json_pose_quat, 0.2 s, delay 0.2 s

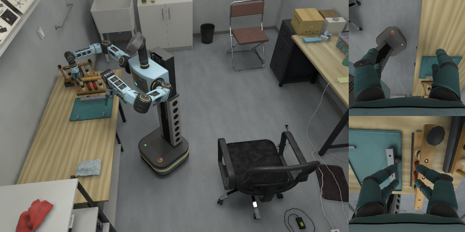R 380 -581 989, 0 0 -100, -55 -83 0, 36, tips 19 -26 131, 19 26 131, -19 26 132, -19 -26 131. L 349 36 1126, 0 0 -100, 81 -59 0, 112, tips 19 66 131, 19 -66 131, -19 -66 131, -19 66 131. Base. Camera 784 1250 2262, -41 -54 -74, -76 65 -5
{"right": {"position": [0.380, -0.581, 0.989], "rotation": [0.002, 0.957, -0.289, -0.001], "gripper": 0.036, "thumb": [0.019, -0.026, 0.131], "index": [0.019, 0.026, 0.131], "middle": [-0.019, 0.026, 0.132], "ring": [-0.019, -0.026, 0.131]}, "left": {"position": [0.349, 0.036, 1.126], "rotation": [0.000, 0.891, 0.454, -0.001], "gripper": 0.112, "thumb": [0.019, 0.066, 0.131], "index": [0.019, -0.066, 0.131], "middle": [-0.019, -0.066, 0.131], "ring": [-0.019, 0.066, 0.131]}, "base": [0.000, 0.000, 0.000]}

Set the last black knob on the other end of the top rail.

{"right": {"position": [0.378, -0.571, 0.984], "rotation": [-0.001, 0.992, -0.123, -0.001], "index": [0.019, 0.027, 0.131], "ring": [-0.019, -0.026, 0.132]}}
